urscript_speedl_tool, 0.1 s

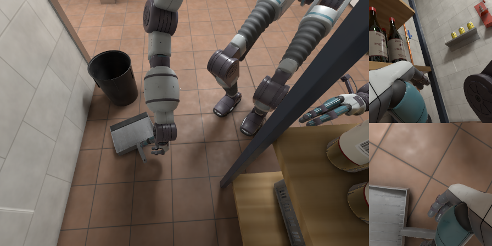R -195 875 354, -80 59 1, 59 80 0, 55, tips 21 22 153, 30 98 155, 6 98 155. L 404 519 309, -80 56 -19, 45 78 43, 119, tips 21 14 152, 30 -130 154, 6 -130 154. Camera 978, -1 87 49, 100 1 0

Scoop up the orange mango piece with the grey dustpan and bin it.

speedl(in_tool([-0.002, -0.084, -0.099, 0.00, 0.00, 0.00]), a=5) # right
rq_move(141) # right
set_thumb([0.000, 0.000, 0.000]) # right
set_index([0.000, -0.009, 0.000]) # right
set_middle([0.000, -0.015, 0.000]) # right
speedl(in_tool([0.001, 0.000, 0.001, 0.00, 0.00, 0.00]), a=5) # left
rq_move(0) # left
set_thumb([0.000, 0.000, 0.000]) # left
set_index([0.000, 0.000, 0.000]) # left
set_middle([0.000, 0.000, 0.000]) # left
